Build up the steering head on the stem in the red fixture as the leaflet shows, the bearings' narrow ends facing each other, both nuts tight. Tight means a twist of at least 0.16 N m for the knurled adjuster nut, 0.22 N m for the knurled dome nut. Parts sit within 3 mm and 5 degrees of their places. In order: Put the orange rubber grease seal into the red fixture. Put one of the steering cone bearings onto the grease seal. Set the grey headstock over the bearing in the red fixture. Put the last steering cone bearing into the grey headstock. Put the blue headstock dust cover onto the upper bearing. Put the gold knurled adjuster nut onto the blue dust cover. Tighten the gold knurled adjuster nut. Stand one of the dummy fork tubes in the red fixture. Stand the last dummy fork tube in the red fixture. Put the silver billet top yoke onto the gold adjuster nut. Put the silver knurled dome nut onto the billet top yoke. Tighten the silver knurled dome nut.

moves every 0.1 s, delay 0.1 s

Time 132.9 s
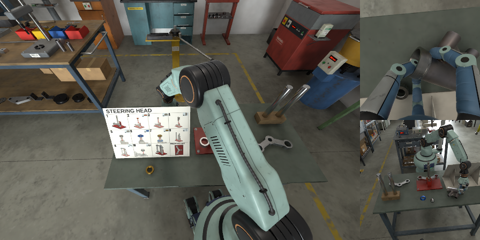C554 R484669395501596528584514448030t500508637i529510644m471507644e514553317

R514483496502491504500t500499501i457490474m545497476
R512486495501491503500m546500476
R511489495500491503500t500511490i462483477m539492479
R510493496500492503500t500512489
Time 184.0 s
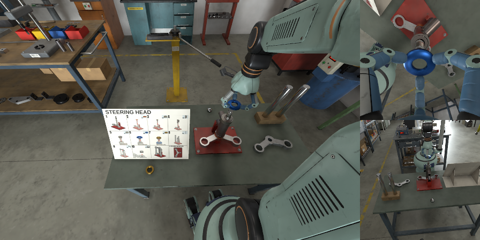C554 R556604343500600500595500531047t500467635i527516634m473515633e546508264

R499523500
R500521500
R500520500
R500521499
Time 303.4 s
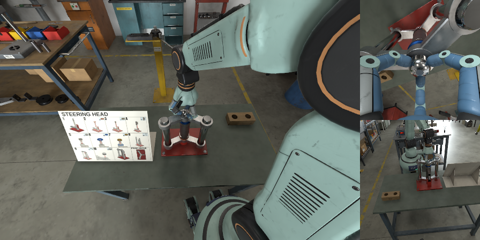C554 R505612341500600499450501586029t500477632i520510632m481512632e539511272

R500499499501531500500
R500499499500527500500
R499499499500528500500
R499499499500528500500
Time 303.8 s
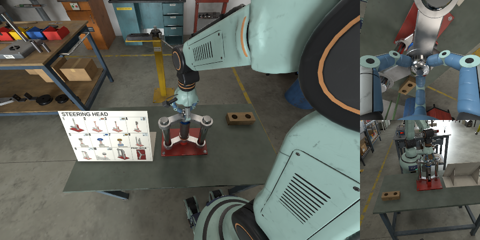C554 R505612341500600500494500600029t500477632i520510632m482512632e539510272

R499499499500527500500m518486484
R499499499500528500500
R499499499500528500500
R499499499500527499500m517485485
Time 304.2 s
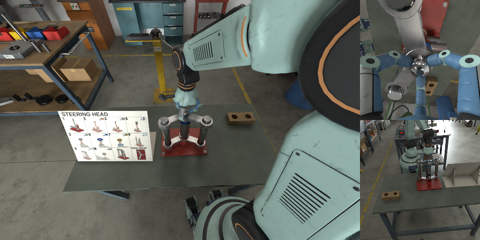C554 R505612341500600499535501594029t500477632i521510632m482513632e539510272

R499499499500528499500
R499499500501528500500
R499499500501525500500
R499499500500516500500i476491483m516484485
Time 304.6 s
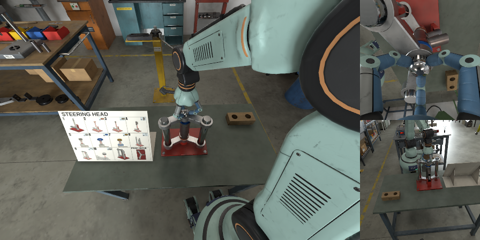C554 R505613341500600500569500572029t500477632i521509632m482513632e539510272

hold
hold
Rt500511494i482493489m513489490
Rt500503499i494498498m504496498
Rt500499500i501500500m499500500
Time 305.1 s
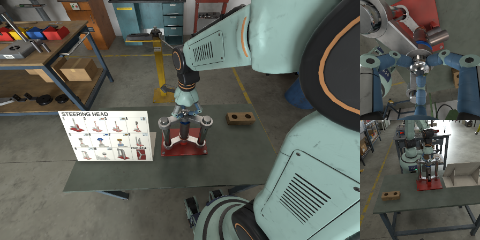C554 R505612341500600500575500566029t500477632i521509632m482513632e539510272

R499499500t500496500i503502500m497501500
Rt500494500i505503499m495502499
Rt500490502i508507501m490504501
Rt500494501i506506501
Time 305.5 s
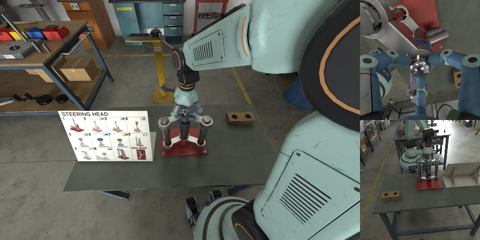C554 R505612341500600500575500566042t500470633i526512632m477515632e539510272

Rt500497501i503504501m494501502
Rm498500501
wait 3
R500497500
R500487500
